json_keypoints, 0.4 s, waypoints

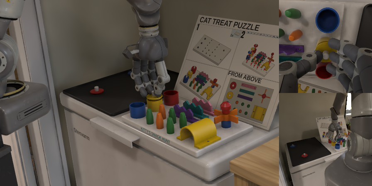R 412 -283 89, 0 0 -100, 36 93 0, 11, tips 0 -17 175, 30 13 177, 0 17 178, -30 13 177. Base. Camera -755 -1031 591, 77 53 -35, 54 -84 -9
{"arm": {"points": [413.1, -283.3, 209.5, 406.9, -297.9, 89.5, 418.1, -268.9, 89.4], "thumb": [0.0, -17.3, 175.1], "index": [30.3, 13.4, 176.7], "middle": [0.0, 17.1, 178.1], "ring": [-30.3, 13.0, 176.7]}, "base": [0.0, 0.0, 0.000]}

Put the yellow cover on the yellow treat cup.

{"arm": {"points": [412.8, -283.4, 202.9, 408.7, -293.0, 82.9, 416.0, -274.3, 82.9], "thumb": [0.0, -13.2, 173.5], "index": [30.3, 13.3, 176.7], "middle": [0.0, 11.0, 176.1], "ring": [-30.3, 13.3, 176.8]}, "base": [0.1, 0.0, 0.000]}
